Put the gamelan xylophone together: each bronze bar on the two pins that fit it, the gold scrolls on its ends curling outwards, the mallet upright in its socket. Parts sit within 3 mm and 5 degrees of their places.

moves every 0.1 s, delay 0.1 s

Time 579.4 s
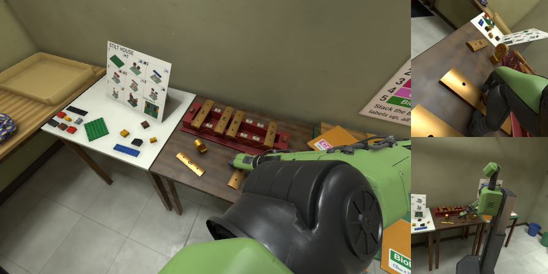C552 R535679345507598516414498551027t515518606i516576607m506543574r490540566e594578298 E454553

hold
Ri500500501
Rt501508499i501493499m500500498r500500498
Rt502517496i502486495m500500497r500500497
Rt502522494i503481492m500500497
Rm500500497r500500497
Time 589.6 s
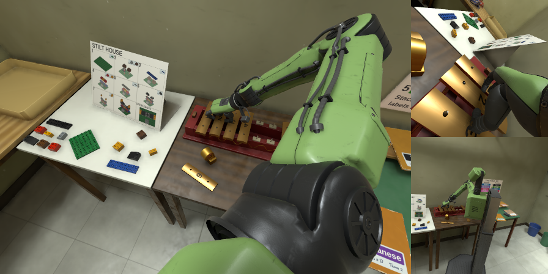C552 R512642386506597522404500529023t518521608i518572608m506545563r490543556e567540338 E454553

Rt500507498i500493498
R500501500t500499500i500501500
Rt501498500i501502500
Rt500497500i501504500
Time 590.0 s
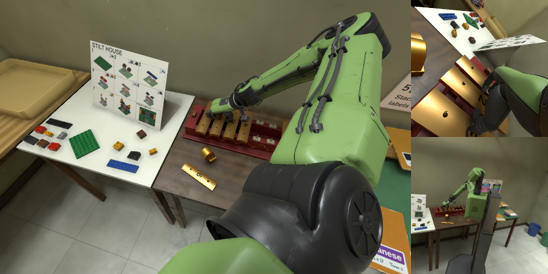C552 R512642386507597522404500529024t517520608i518572608m506545563r490543556e567539339 E454553

Rt498496500i500506500
Rt498494501i499508500m500499504r500498504
R501501499500500500500i498507500m500498507r500497506
Rt498496501i497506500m500498507r500497507
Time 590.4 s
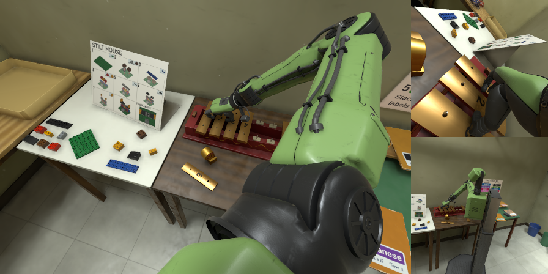C552 R512642386506597522404500529028t516516607i518576607m506544565r490542558e567539339 E454553

Ri497506500m500500506r500499506
Rt500496500i497506500m500501504
Rt501496500m500501503
Rt502496500i498507501r500500501
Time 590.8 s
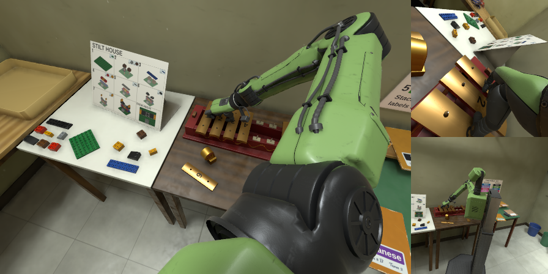C552 R512642386507597522404500528029t514516608i516576607m506543573r490540565e566539339 E454553

R500501501m500500501
Rt503495500
Rt503495501i498508502
Ri497509502
hold
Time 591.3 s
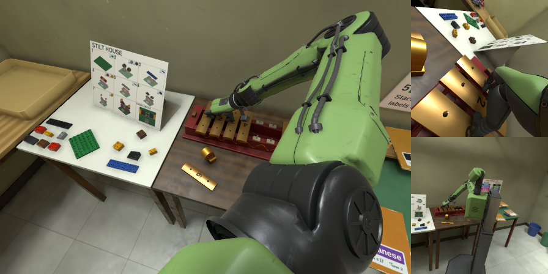C552 R512642386507597522404501528029t515515608i516576607m506543574r490540566e566539339 E454553

hold
Rt503495500i497510501
Ri497511501
hold
Ri497512502
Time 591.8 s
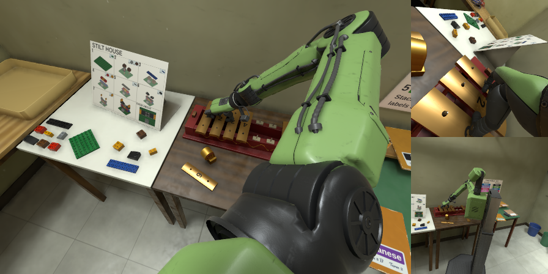C552 R512642386507597522404501528029t516515608i516576607m506543574r490540566e566539339 E454553

hold
Ri497513502
hold
Rt502494500
Ri497514501
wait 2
Ri496515501
hold
Ri496516501
Rt501493499
hold
Ri496516501
hold
Ri496517501
Rt502492499
hold
Ri496517501
hold
Rt502491499i496518501
hold
R501499500t503490499e505500497
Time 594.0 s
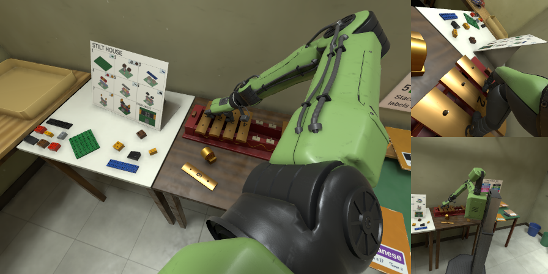C552 R512642387507597522404501528030t515516608i516577607m506543574r490540566e566539339 E454553

R501492500i496519501e505494497
R500484501e505486497
R499479500t501493499i497511500e503483498
R500484498t499505498i501490499e503487499
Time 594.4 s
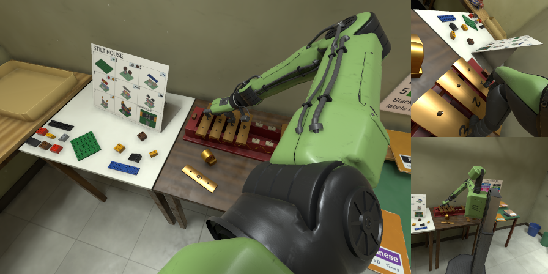C553 R512642386507597522404500528046t518508609i514595609m506543574r490540566e566540338 E454553

Rt498507498i502485499
Rt499506499i502488499
Rt499503499i501494499
hold
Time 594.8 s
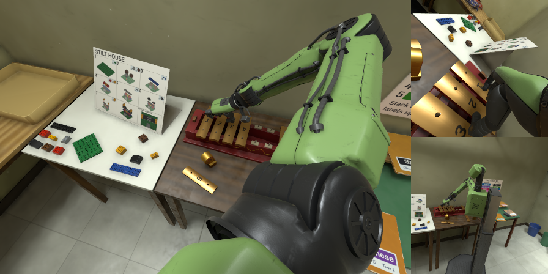C552 R512642386506597522404500529032t516515607i516580608m506543574r490540566e567540338 E454553

Ri500499500
B498500502
B491500511
B478499527
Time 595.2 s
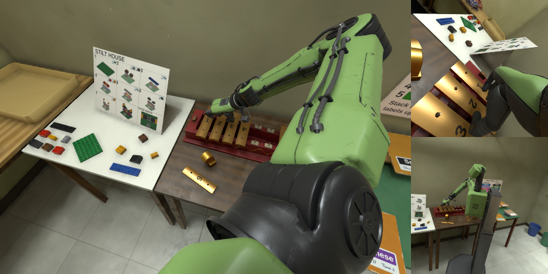C553 R512642386506597522404500529031t516515607i516579608m506543574r490540566e567540338 E454553

R500498498 B465498547
B454497562
B446496570
R500500499 B442495574
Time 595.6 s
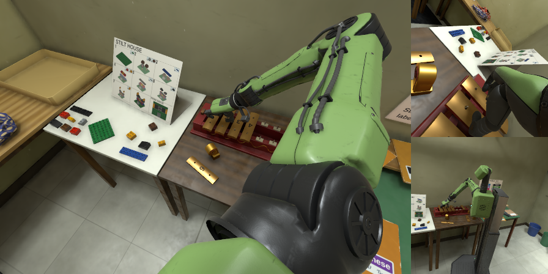C552 R512642386507597522404500529031t516515607i516579608m506543574r490540566e568539339 E454553

B442495574
R500500500 B446496568
B453496558
B464497545
